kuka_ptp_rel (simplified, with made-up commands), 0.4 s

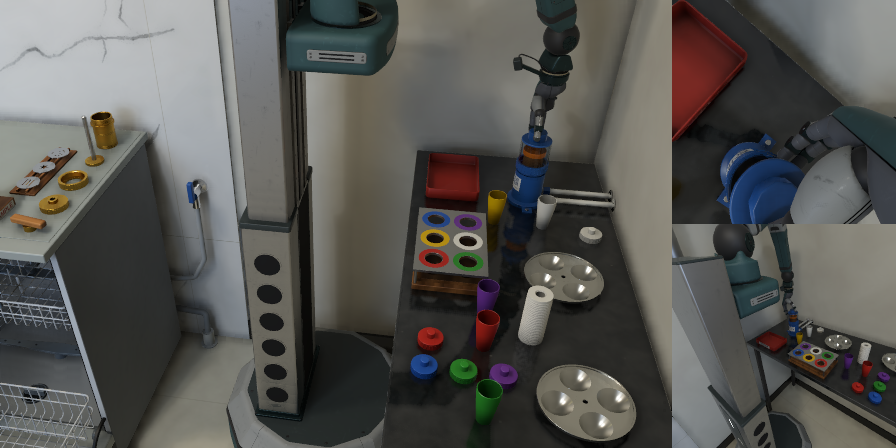R joints -23 62 96 21 -63, 491 156 1025, -4 -60 -80, 7 80 -60, 67, tips 17 6 124, 22 89 125, 4 89 126. Torso joints 964. Camera 242 -1271 1766, -13 80 -58, 99 16 0

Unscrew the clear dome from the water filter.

PTP_REL {A1 -1.40, A2 -2.54, A3 7.69, A4 -5.11, A5 -48.71}
GRIP(52.5)
